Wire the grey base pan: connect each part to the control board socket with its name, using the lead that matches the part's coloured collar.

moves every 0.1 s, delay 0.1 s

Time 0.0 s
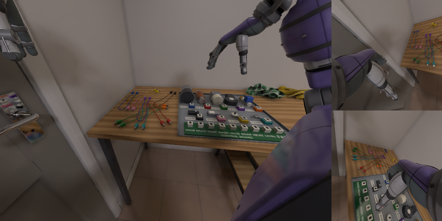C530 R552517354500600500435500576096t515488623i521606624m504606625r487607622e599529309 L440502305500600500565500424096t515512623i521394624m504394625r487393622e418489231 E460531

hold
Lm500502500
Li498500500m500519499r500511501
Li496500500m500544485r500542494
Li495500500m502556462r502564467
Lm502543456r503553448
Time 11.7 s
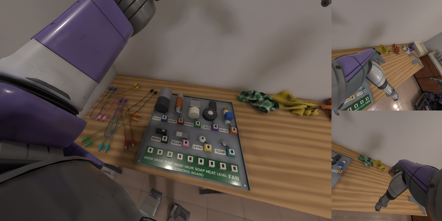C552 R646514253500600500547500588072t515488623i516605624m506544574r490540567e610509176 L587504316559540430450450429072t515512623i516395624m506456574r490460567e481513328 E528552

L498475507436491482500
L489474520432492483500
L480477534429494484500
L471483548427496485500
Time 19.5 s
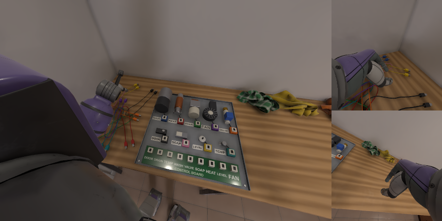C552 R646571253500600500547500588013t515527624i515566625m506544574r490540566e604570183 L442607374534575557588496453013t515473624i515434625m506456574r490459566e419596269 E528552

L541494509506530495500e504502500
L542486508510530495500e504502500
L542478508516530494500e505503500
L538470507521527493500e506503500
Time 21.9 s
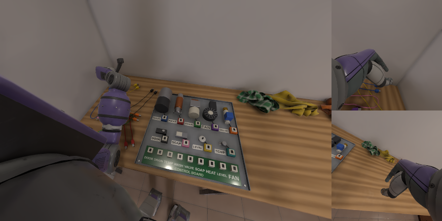C552 R646571253500600500547500588013t515527624i515566625m506544574r490540566e604570183 L426588391494546589599513500013t515473624i515434625m506456574r490459566e446603280 E528552

L526526494479507493500
L524520494483507495500
L520514495487506496500e510499505
L514510496491504497500
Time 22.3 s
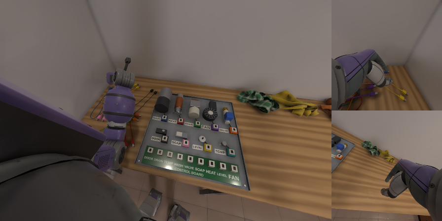C552 R646571253500600500547500588013t515527624i515566625m506544574r490540566e604570183 L437600388507569572599503488013t515473624i515434625m506456574r490459566e450602283 E528552

L507505498495503498500
L503502499
L500500500
hold
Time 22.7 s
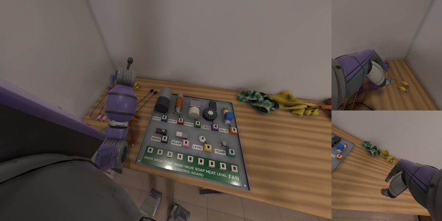C552 R646571253500600500547500588013t515527624i515566625m506544574r490540566e604570183 L440602387511573567599500484013t515473624i515434625m506456574r490459566e453602284 E528552

hold
L496506493
L493513485
L489522478499499501500
L487527474
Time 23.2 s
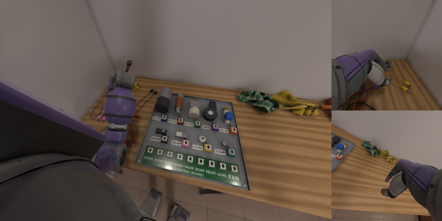C552 R646571253500600500547500588013t515527624i515566625m506544574r490540566e604570183 L439604384511573568599500484013t515473624i515434625m506456574r490459566e451604280 E528552

L485535471e482506461
L486539472e468501461
R500500500 L488539478e467498469
L491536486e481498479
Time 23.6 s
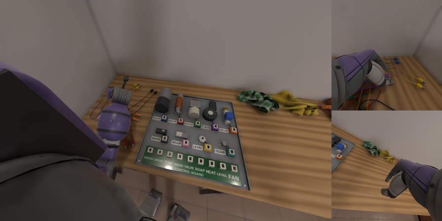C552 R646572253500600500547500588013t515527624i515566625m506544574r490540566e604570183 L433618373510573567599501485013t515473624i515434625m506456574r490459566e444606265 E528552

L495529494
L499520499
L500512501
hold
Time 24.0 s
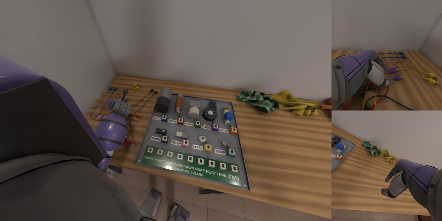C552 R646571253500600500547500588013t515527624i515566625m506544574r490540566e604570183 L430630369510573567599501485013t515473624i515434625m506456574r490459566e439605259 E528552

hold
hold
L503504512
L505509522499500500500
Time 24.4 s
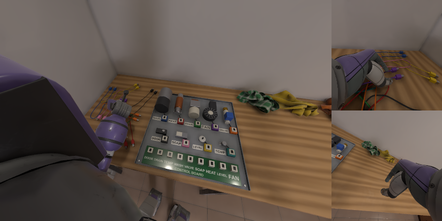C552 R646572253500600500547500588013t515527624i515566625m506544574r490540566e604570183 L430632369510573567599500485013t515473624i515434625m506456574r490459566e439605259 E528552

L505512524
L503513519499500500500
L502512513
L501510507t500497500i500502500
